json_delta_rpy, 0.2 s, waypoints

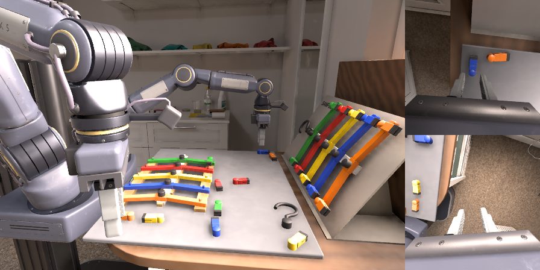R 381 -428 984, 0 0 -100, 34 -94 0, 34. L 667 268 887, 0 0 -100, 2 -100 0, 31. Base. Camera 544 -708 1190, -12 95 -27, 99 12 -2

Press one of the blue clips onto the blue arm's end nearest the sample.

{"right": {"position": {"x": 0.2, "y": 0.1, "z": -0.1}}, "left": {"position": {"x": -0.1, "y": -0.2, "z": 0.6}, "rotation": {"roll": 0.0, "pitch": -0.2, "yaw": 0.0}}, "base": {"forward": 0.1, "left": 0.0, "turn_left": 0.0}}
